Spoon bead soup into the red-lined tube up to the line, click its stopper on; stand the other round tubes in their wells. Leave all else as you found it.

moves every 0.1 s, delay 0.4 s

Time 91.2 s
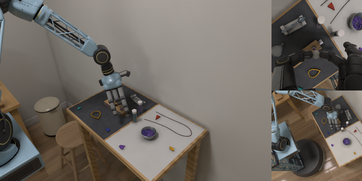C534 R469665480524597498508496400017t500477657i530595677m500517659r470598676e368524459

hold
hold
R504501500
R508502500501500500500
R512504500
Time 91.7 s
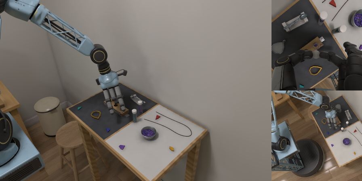C534 R466664481524597497508496400017t500477657i530595677m500517659r470598676e364524459

R512504500
R509505500
R504506500501500500500
R501507499
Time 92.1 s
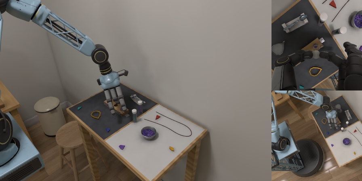C534 R468665482524597498508496400017t500477657i530595677m500517659r470598676e366524459

R500508499
R499509500
R499509501
R500508500
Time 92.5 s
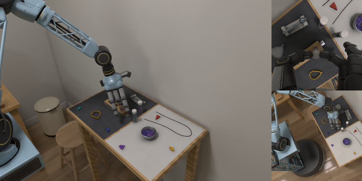C534 R471667482524597499507497400017t500477657i530595677m500517659r470598676e370525460

R500509500
hold
hold
R500507499
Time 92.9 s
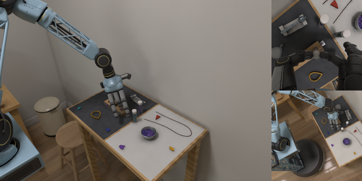C534 R471670482524597499507497400015t500478656i530595677m500517659r470598676e371526461

hold
hold
hold
R499503500
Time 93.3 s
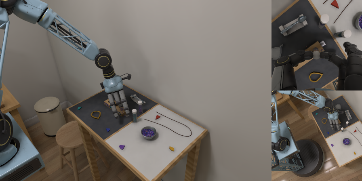C534 R471670482524597499507497400016t500478655i530595677m500517658r470598676e372526462

R499500500
R500497500
R501495499
R501495500
R500497500
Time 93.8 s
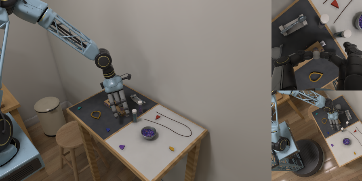C534 R471670482524597499507497400017t500478655i530595677m500517658r470598676e371526461

hold
hold
hold
hold
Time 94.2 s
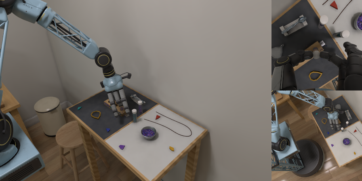C534 R471669482524597499507497400017t500477656i530595677m500518659r470598676e371526461

hold
R500501500
R500503500
R500504500
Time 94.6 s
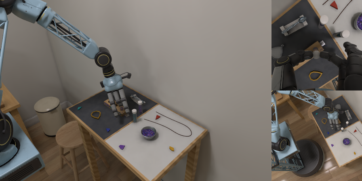C534 R471669482524597499507497400017t500477656i530595677m500518659r470598676e371526461

R500504500
hold
hold
Rt500506498m500488495
Rt500500501m500499500
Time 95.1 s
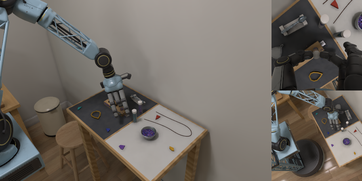C534 R471670482524597499507497400017t500477656i530595677m500517659r470598676e371526461

Rt500499500m500500501
Rm500501500
Rt500499499
Rm500500499
Rt500495500i500502499m500504499r500502499
Rt500490502i500516491m500510499r500514492
Rt500489503i500519489m500511500r500519488
Rt500495502i500519488m500506501r500517488
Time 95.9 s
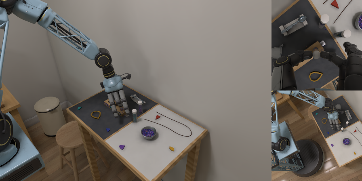C534 R471670482524597499507497400021t500476656i530595677m500520660r470598676e371526461

Rt500500501i500515489r500511491
Rt500503500i500512491r500509492
Ri500509493m500499500
hold
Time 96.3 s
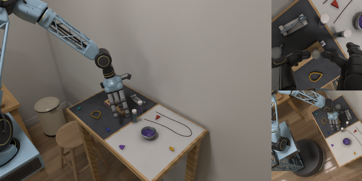C534 R471670482524597499507497400035t500468657i530606670m500527659r470609669e371526461

Rr500507494
Ri500501499r500507494
hold
hold
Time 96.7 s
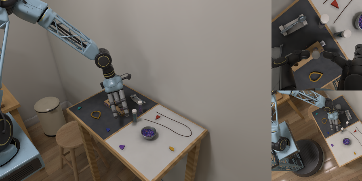C534 R471670482524597499507497400037t500468658i530623659m500529660r470617664e371526461

Rr500504497
hold
hold
R499493499r500501499
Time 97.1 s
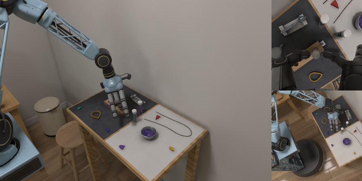C534 R471670482524597499507497400036t500469658i530624657m500529660r470622659e371526461

R498486499500500499500
R499477496500500496500
R500475491500500492500e472492491
R505483484501500486500e469496495
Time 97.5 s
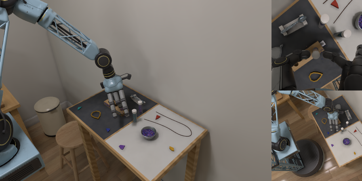C534 R471670482524597499507497400036t500469658i530625657m500529660r470625657e371526461

R508495480502500482500e476498498
R512504477502500480500
R513505476501500479500
R512505475501500479500
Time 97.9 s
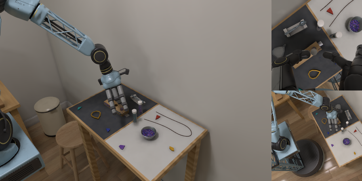C534 R471661479531595500507497400036t500469658i530625657m500529660r470625657e365523458

R510505476501500479500
R511505477502500480500
R510505479502500482500
R507503485501500486500
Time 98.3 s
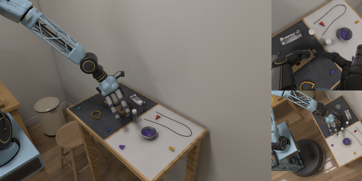C534 R477662471555584503507499400036t500469658i530625657m500529660r470625657e360521455

R504502491501500491500
R501501496501500495500
R501501498
hold
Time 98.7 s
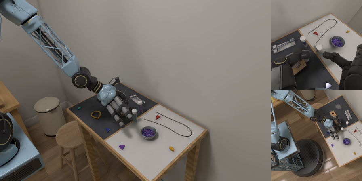C534 R482663462574567505507500400036t500469658i530625657m500529660r470625657e369519452

hold
hold
R504505500
R508512500
